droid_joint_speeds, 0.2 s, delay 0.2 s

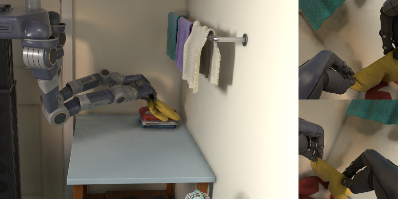R joints -69 30 41 71 12 -13 -20, 552 218 162, 50 53 -68, 66 28 70, 1, tips 15 37 125, 20 53 126, 5 52 127, -13 47 122, -28 49 109. L joints 61 4 -32 99 60 -36 -57, 554 336 163, 71 -2 -71, -71 2 -71, 0, tips 16 -37 124, 22 -53 126, 4 -51 126, -13 -47 122, -28 -49 109. Torso joints 590. Base. Camera 288 -1722 740, 13 95 -29, 99 -12 5

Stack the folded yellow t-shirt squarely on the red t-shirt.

[-0.21, -0.19, 0.06, -0.01, 0.01, 0.30, 0.08, 1.00, 0.000, 0.000, 0.000, 0.000, 0.000, 0.000, 0.000, 0.000, 0.000, 0.000, 0.000, 0.000, 0.000, 0.000, 0.000, 0.11, -0.25, 0.14, -0.03, 0.45, -0.12, -0.63, 1.00, 0.000, 0.000, 0.000, 0.000, 0.000, 0.000, 0.000, 0.000, 0.000, 0.000, 0.000, 0.000, 0.000, 0.000, 0.000, 0.000, 0.000, 0.000, 0.00]
